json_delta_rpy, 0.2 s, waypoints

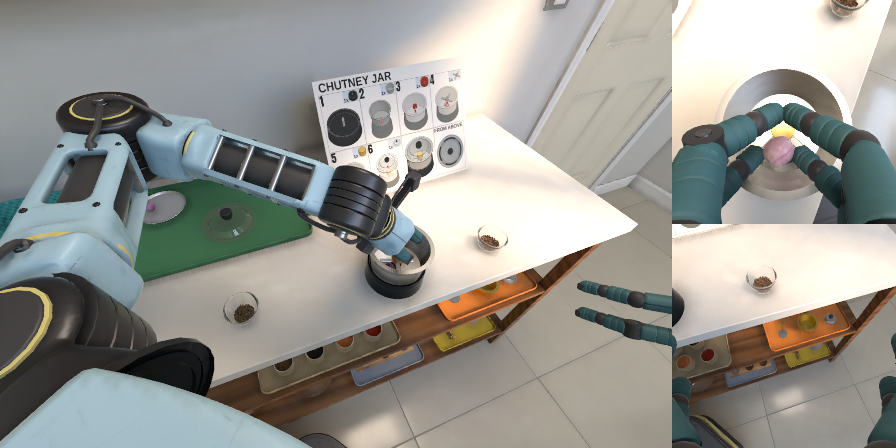R 501 -200 185, 63 44 -64, 57 -82 0, 112, tips 19 -79 123, 19 79 123, -19 79 123, -19 -79 123. L 466 127 128, 57 -15 -81, -25 -97 0, 0, tips 19 6 130, 19 -7 130, -19 -23 131, -19 14 131. Base. Head 32 48. Camera 119 42 546, 56 36 -74, 54 -84 0

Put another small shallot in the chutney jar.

{"right": {"position": {"x": 0.1, "y": -0.2, "z": -0.1}, "thumb": {"thumb_x": 0.5, "thumb_y": -0.2, "thumb_z": -0.5}, "index": {"index_x": 0.0, "index_y": 0.2, "index_z": 0.1}, "middle": {"middle_x": 0.0, "middle_y": 0.0, "middle_z": -0.1}, "ring": {"ring_x": 0.0, "ring_y": 0.0, "ring_z": -0.5}}, "left": {"position": {"x": 1.7, "y": -0.4, "z": -9.9}, "rotation": {"roll": 1.1, "pitch": 4.9, "yaw": 0.0}, "thumb": {"thumb_x": 0.0, "thumb_y": -2.9, "thumb_z": -0.9}, "index": {"index_x": 0.0, "index_y": 4.1, "index_z": -1.4}, "middle": {"middle_x": 0.0, "middle_y": 5.6, "middle_z": -1.2}, "ring": {"ring_x": 0.0, "ring_y": -5.6, "ring_z": -1.9}}, "base": {"forward": 0.0, "left": 0.2, "turn_left": 0.0}, "head": {"pan": -0.1, "tilt": -0.1}}
